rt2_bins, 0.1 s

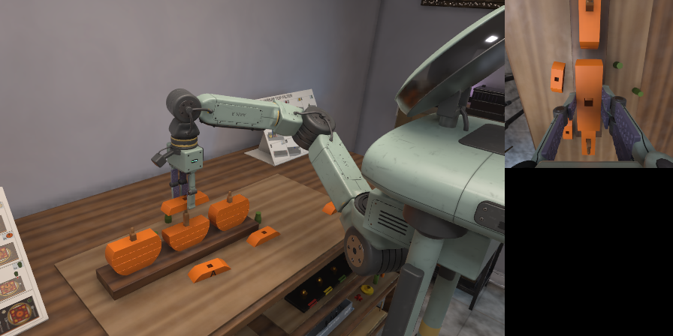R 663 196 180, 0 0 -100, 100 -3 0, 37. Base. Camera -35 686 654, 63 -66 -41, -71 -71 6

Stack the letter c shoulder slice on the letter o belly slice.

0 128 128 122 128 128 128 197 128 128 128
